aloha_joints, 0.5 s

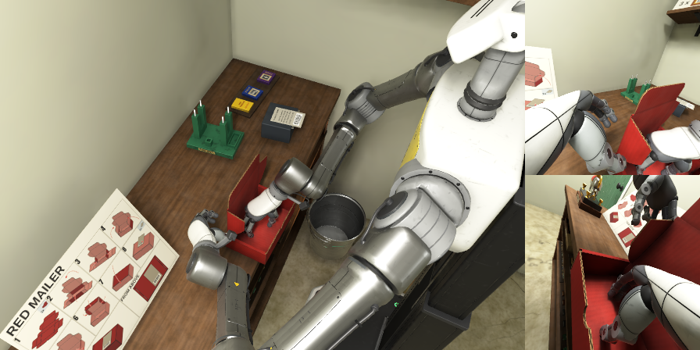R joints 32 26 -82 103 8 -52 48, 450 51 839, 0 0 -100, 65 76 0, 51, tips 13 17 135, 26 85 136, 7 85 136, -11 43 72. L joints 31 66 -74 112 23 -4 87, 516 169 976, -16 -69 -71, -96 27 -5, 57, tips 12 -10 134, 26 -84 135, 7 -83 135, -11 -44 71. Torso joints 902. Base. Camera 155 700 2014, 26 -56 -79, -90 -44 2
[0.533, 1.155, -1.287, 1.959, 0.405, -0.077, 1.518, 0.55, 0.012, -0.010, 0.134, 0.026, -0.084, 0.135, 0.007, -0.083, 0.135, -0.011, -0.044, 0.071, 0.566, 0.460, -1.436, 1.799, 0.141, -0.908, 0.829, 0.50, 0.013, 0.017, 0.135, 0.026, 0.085, 0.136, 0.007, 0.085, 0.136, -0.011, 0.043, 0.072, 0.902, 0.000, 0.000, 0.000]

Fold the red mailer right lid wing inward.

[0.538, 1.179, -1.291, 1.954, 0.415, -0.044, 1.513, 0.50, 0.012, -0.015, 0.134, 0.025, -0.084, 0.135, 0.007, -0.083, 0.135, -0.011, -0.044, 0.071, 0.555, 0.458, -1.438, 1.774, 0.129, -0.884, 0.828, 0.47, 0.014, 0.021, 0.135, 0.026, 0.085, 0.136, 0.006, 0.088, 0.137, -0.011, 0.043, 0.072, 0.901, 0.000, 0.000, 0.000]
